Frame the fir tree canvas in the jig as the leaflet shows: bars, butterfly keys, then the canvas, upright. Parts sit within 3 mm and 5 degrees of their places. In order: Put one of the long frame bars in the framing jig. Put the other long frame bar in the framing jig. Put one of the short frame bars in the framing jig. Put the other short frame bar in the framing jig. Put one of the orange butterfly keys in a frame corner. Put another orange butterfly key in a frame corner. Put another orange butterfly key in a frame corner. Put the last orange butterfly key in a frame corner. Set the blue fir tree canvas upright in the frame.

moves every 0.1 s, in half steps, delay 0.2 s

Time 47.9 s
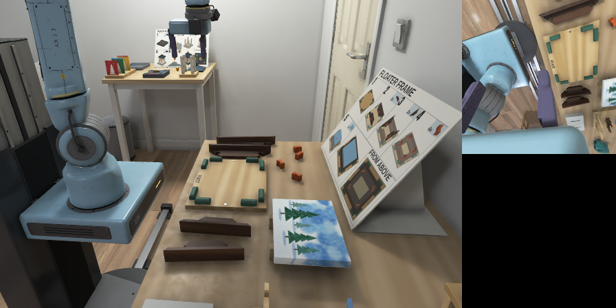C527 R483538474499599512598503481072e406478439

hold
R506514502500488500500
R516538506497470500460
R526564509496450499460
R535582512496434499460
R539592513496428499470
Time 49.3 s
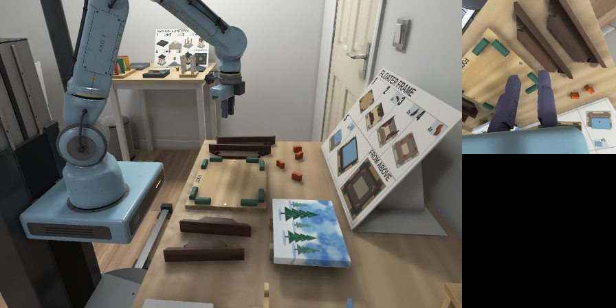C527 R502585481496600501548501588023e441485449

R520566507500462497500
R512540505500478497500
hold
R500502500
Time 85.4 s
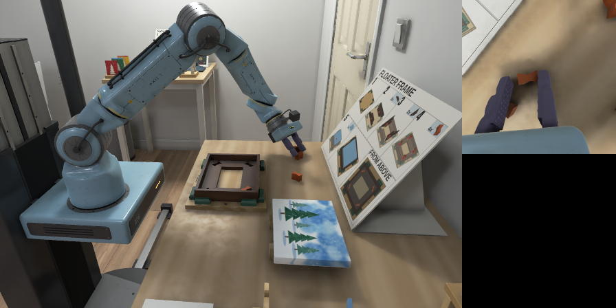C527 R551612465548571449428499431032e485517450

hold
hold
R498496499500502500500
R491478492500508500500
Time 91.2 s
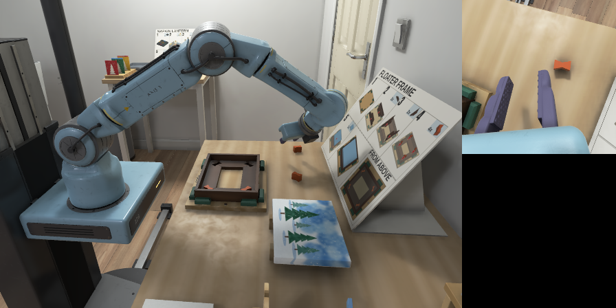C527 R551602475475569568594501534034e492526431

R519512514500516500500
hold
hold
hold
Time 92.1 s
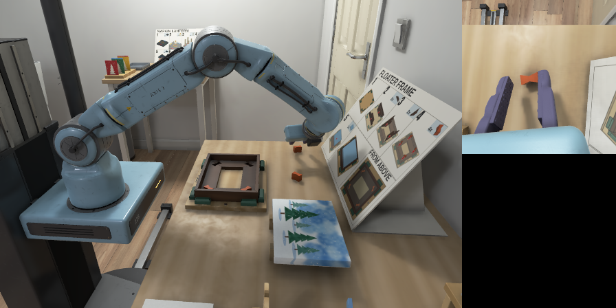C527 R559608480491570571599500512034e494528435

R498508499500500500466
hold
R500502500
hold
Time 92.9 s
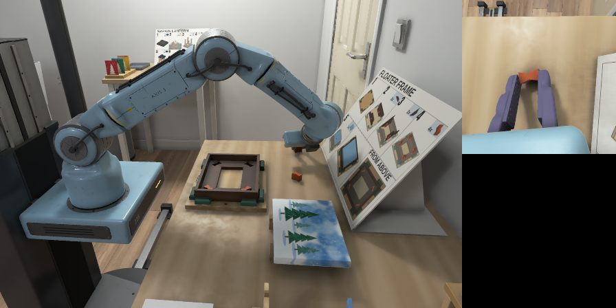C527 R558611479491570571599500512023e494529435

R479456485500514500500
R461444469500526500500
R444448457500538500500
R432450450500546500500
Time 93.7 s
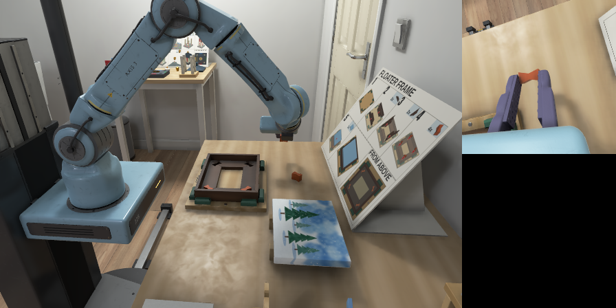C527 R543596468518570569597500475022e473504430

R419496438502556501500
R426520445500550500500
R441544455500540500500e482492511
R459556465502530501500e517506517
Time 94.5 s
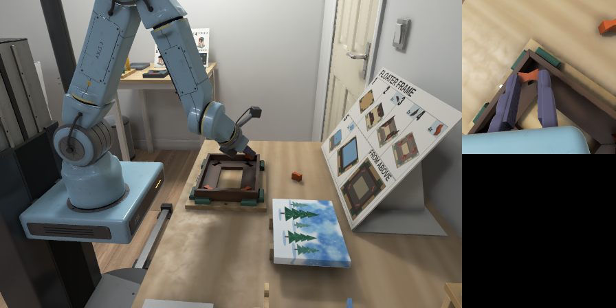C527 R515602447555570545563500422022e454491431

hold
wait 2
R500500500500502503500
hold
R499504502
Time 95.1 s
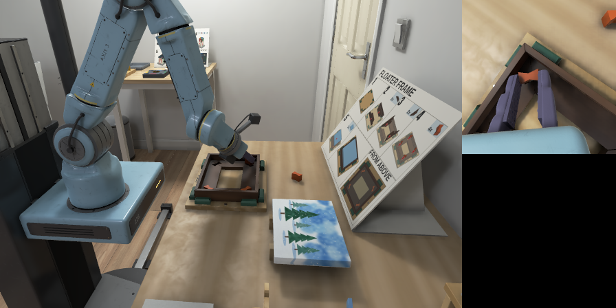C527 R515605447556570544562500422022e457492431

R500508500502500501500
R500512500
R500512500
R500512500
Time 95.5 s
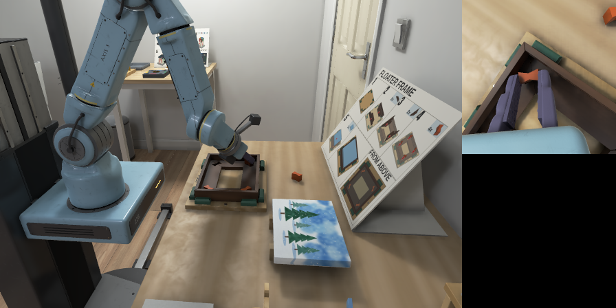C527 R515606447555571544562501421022e457493431

R500508500
R500504500
R500502500
hold
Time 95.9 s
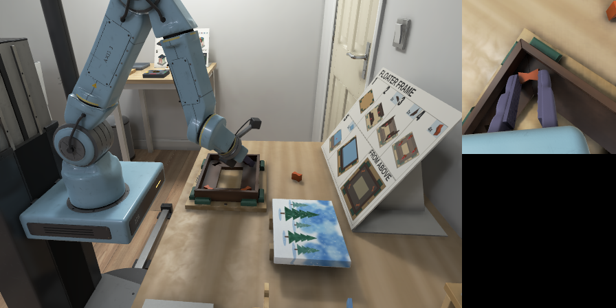C527 R515608447555571544562502421022e460494430

hold
R500502500500500500510
R500502500500500500503
R501500498
R503496500
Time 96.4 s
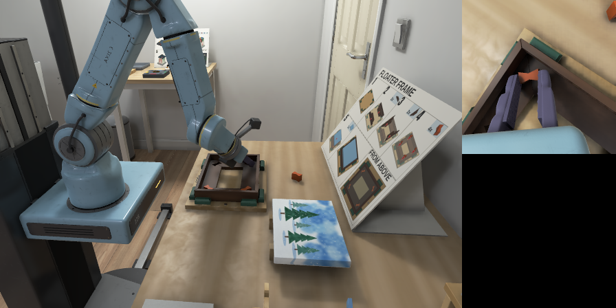C527 R515608447555571544562502421025e460494430

R501484498
R500466500
R516456493500498500508
R545460481497496500500
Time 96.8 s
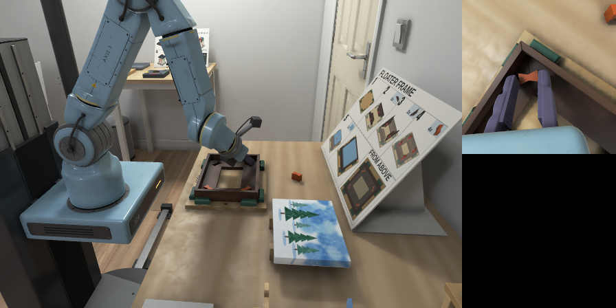C527 R515606447555571544562502421026e459493430

R573476468497494500500
R591490462500492500500
R596506459500492500500
R596518459500492500500
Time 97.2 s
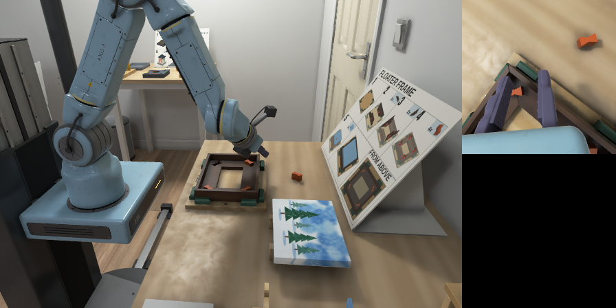C527 R527599442553571546564501424034e455492428

R582524465498492499500
R559530474
R533524486
R512512495
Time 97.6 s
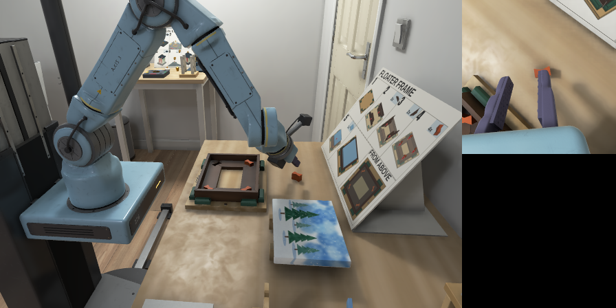C527 R546603434551571548569500428034e468501423

hold
R500500500500498500500
hold
hold
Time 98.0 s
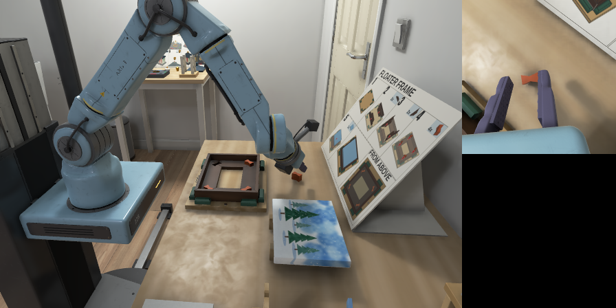C527 R548606433551571548569500428034e472505422

hold
R499512502
R497524500
R497526500
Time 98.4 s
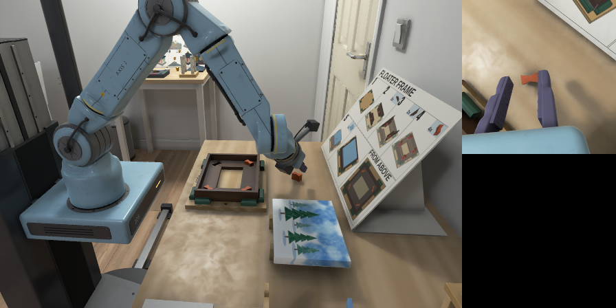C527 R548606433550571549570500428034e472505421

R497520503501502498500
R497514503
R499510502500500500466
hold
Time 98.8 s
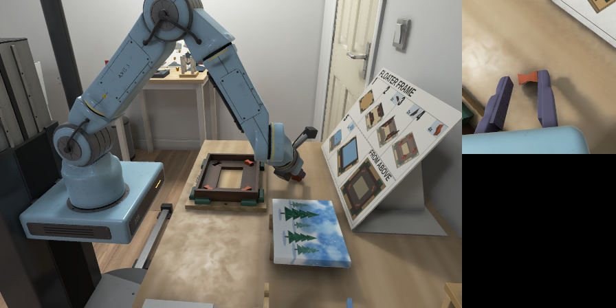C527 R548611433551571549569500428034e475507420

hold
hold
hold
hold
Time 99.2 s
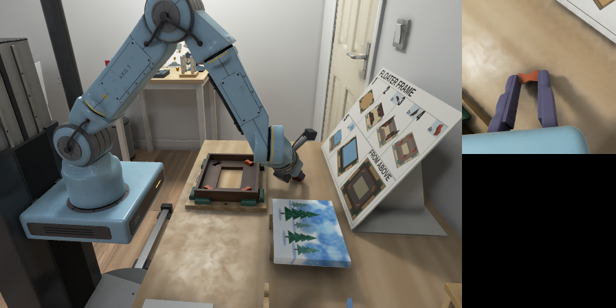C527 R548612433551571549569500428023e475508420

R497496500500498500500
R490478505500494500500
R479458509500484500500
R451450521500462500500
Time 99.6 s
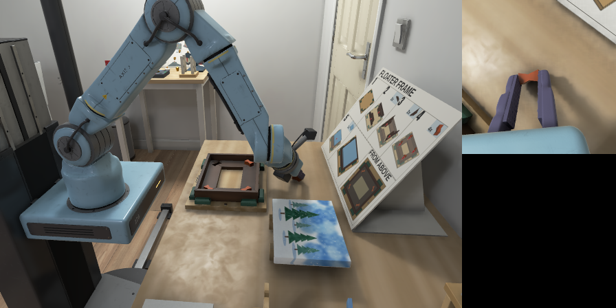C527 R547611433550571549570500429022e475508420

R423454531502440501500
R408464537500430503500
R406474538499426502500
R406484535500426500500
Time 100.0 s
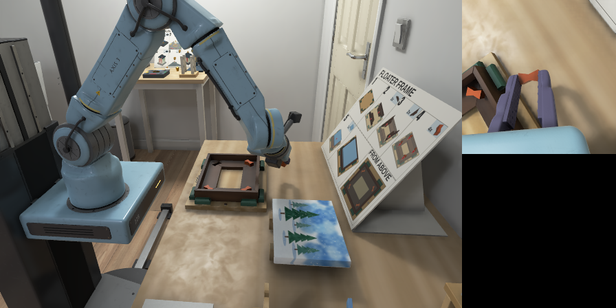C527 R535601438532571563589500455022e468502420

R403490536502426501500
R402494534500426503500
R403500533499424502500
R407512531500426500500
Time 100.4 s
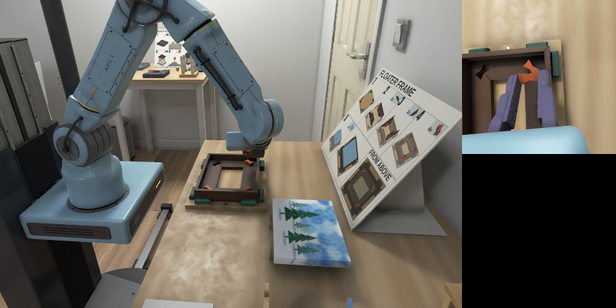C527 R515597446495571571600500507022e464499419

R413524528502432501500
R435534520502448501500
R463536513500470500500
R484526507500486500500
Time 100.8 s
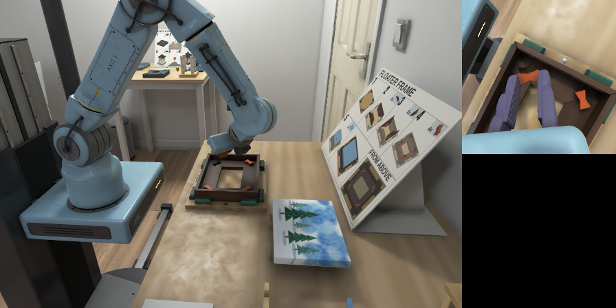C527 R496600452461570560584500555022e464498421

hold
hold
hold
R500504500499500502500
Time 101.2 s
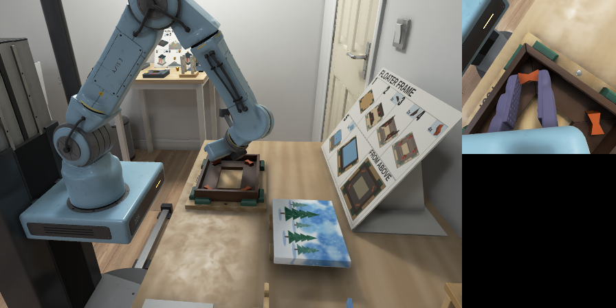C527 R492604454456570556578500562022e468501422

R499506502
R500508503
R500510500
R500512500
R500512500
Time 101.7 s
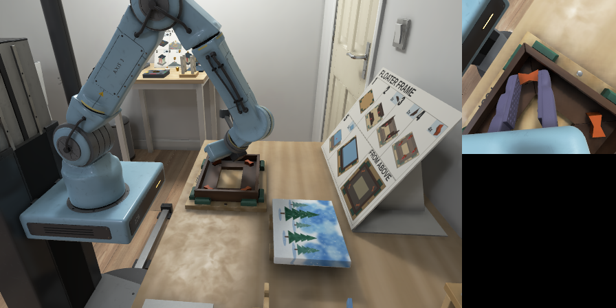C527 R492605454455570555578501562022e469501422

R500510500
R500510500502500501500
hold
hold
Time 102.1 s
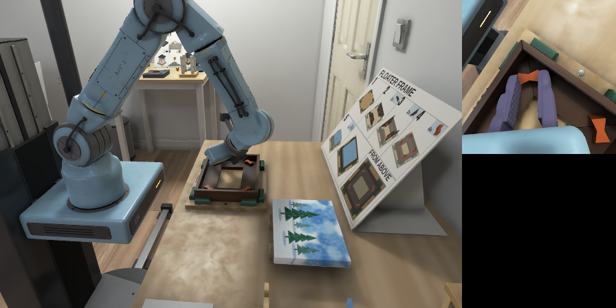C527 R492608454455570555578501562022e470503422

R500504500498500499510
R500504500498500499503
hold
R502500501
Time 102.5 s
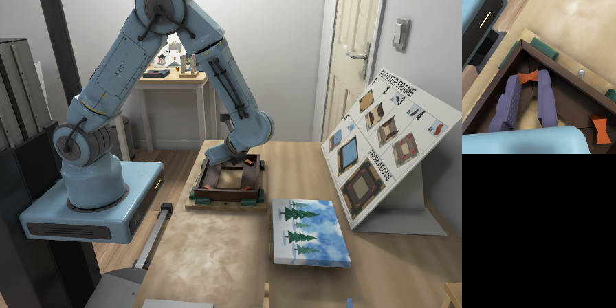C527 R492608454455570556578501562024e471503422

R502494501
R502478501
R503462497499498502500
R517460483489486509500
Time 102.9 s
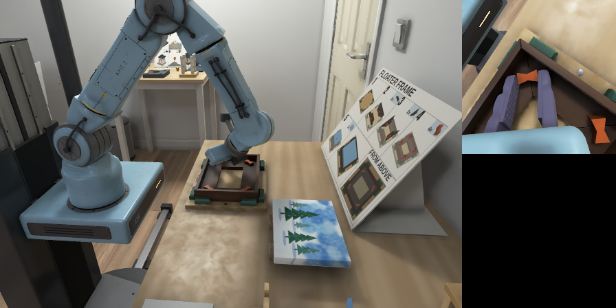C527 R493608454455570556578501562026e470503422

R534470463477474520508
R550484448467464527500e552538537
R559492437458456530500e567554560
R565498437452454528500e570562563
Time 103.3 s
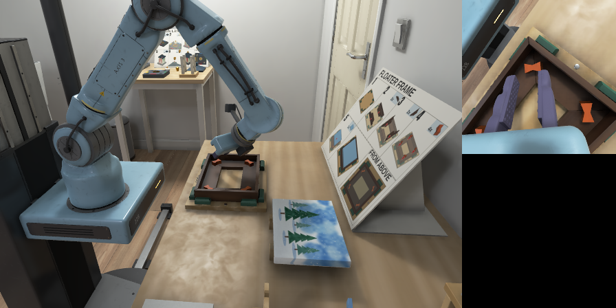C527 R496600450445570545571511569026e470502424

R565502434452454522500e565566550
R564504431450454518500
R568506430447452515500
R571508429444450510500
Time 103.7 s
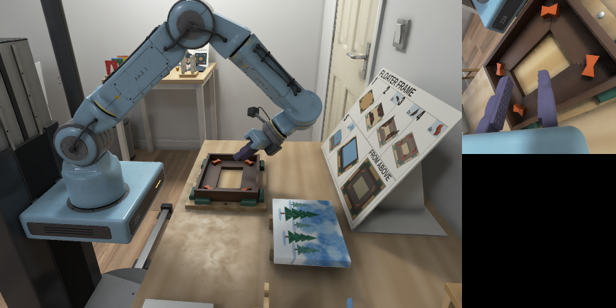C527 R509599436424565501541546578034e483514435

R571508429445452506500
R576510430445452500500
R578514427443450496500
R573518428445452490500
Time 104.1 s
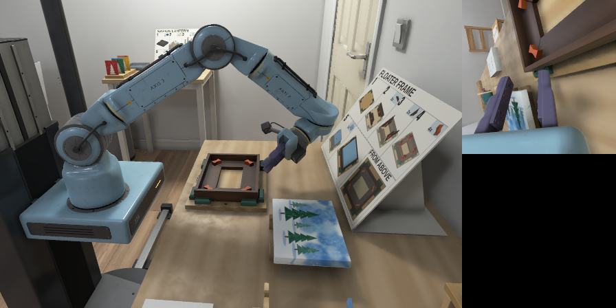C527 R524601421428550452511577563034e493528446

R572524425448454487500
R555528439461464487500
R532530456475476492500
R512520476488486495500
